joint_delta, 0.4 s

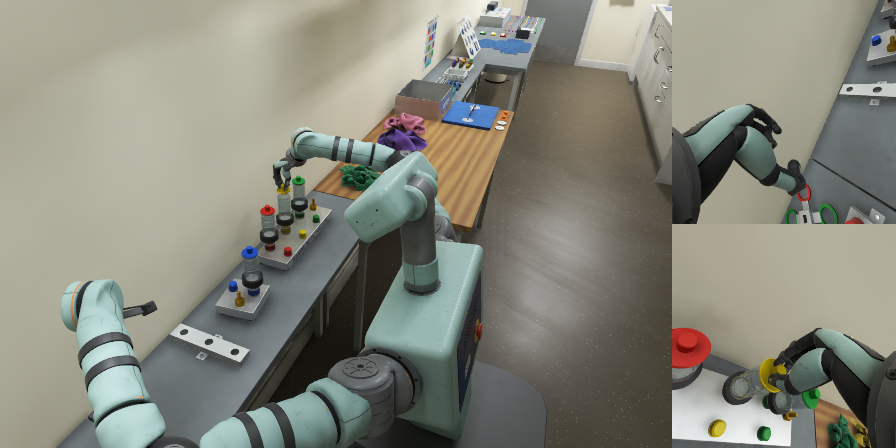R joints 82 83 -60 79 97 -79 62, 626 -459 1021, 0 0 -100, 94 -33 0, 9, tips 13 28 104, 18 50 105, 4 50 105. L joints 90 84 -59 95 119 -78 32, 575 295 1076, 0 0 -100, -90 44 0, 29, tips 13 -11 91, 13 -68 92, 5 -36 62. Torso joints 194. Base. Camera -52 687 1764, 33 -76 -56, -91 -40 2

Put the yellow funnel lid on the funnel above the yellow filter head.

R478498497510480528505491t501508498i500495498m500497499 L500500500500500500500499t500500500i500499500m500500500 B500500500
